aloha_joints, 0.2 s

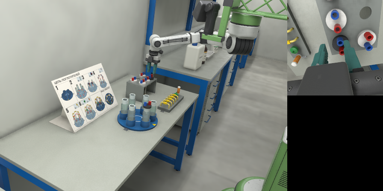R joints 51 84 -102 89 84 -78 -54, 903 -136 992, 0 1 -100, 100 6 0, 36. Torso joints 536. Base. Camera 80 1342 1583, 46 -78 -42, -83 -54 10
[0.890, 1.462, -1.779, 1.557, 1.468, -1.359, -0.942, 0.38, 0.536, 0.000, 0.000, 0.000]

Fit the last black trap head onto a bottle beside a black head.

[0.874, 1.438, -1.782, 1.458, 1.464, -1.345, -1.047, 0.38, 0.536, 0.000, 0.000, 0.000]
